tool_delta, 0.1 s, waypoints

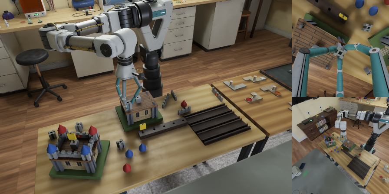R -102 578 702, -4 100 -3, -93 -4 -37, 24, tips 0 -15 198, 17 9 199, -18 9 199. Base. Camera 720, -2 61 79, 100 4 0

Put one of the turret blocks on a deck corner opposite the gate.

R499501502499500499485t500505499i485494495m514495495 B500499500
